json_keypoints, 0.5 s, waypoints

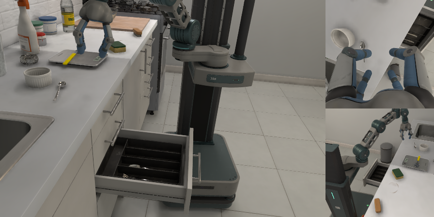R 461 -522 574, 15 -17 -97, 56 82 -6, 71, tips 0 -43 158, 47 0 158, 0 47 158, -47 0 158. Camera 1378 -317 855, -88 5 -48, 2 100 6
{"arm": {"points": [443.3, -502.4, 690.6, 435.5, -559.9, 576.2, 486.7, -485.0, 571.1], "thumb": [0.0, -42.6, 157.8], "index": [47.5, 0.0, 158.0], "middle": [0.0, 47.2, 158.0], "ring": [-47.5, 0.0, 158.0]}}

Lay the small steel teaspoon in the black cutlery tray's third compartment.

{"arm": {"points": [470.7, -581.3, 635.2, 474.4, -629.3, 522.6, 511.6, -597.0, 520.8], "thumb": [0.0, -24.7, 156.9], "index": [23.3, 0.0, 157.0], "middle": [0.0, 23.0, 157.0], "ring": [-23.3, 0.0, 157.0]}}
